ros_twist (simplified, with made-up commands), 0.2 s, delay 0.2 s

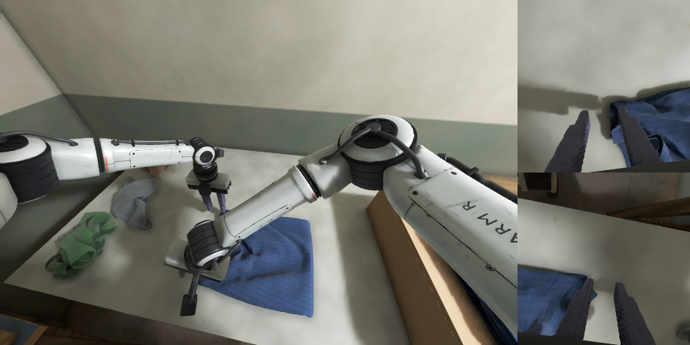R 310 189 841, 7 39 -92, 17 90 40, 30. L 532 156 842, 0 0 -100, -19 -98 0, 41. Base. Head 0 43. Camera 153 0 1377, 73 0 -68, 0 -100 0

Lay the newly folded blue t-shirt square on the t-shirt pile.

right_twist: {linear: {x: -0.004, y: -0.026, z: 0.065}, angular: {x: -0.11, y: 0.04, z: 0.00}}
right_gripper: {position: 0.034}
left_twist: {linear: {x: -0.004, y: -0.004, z: 0.060}, angular: {x: 0.00, y: 0.00, z: 0.00}}
left_gripper: {position: 0.047}
cmd_vel: {linear: {x: 0.000, y: 0.000}, angular: {z: 0.00}}
head: {pan: 0.00, tilt: 0.00}
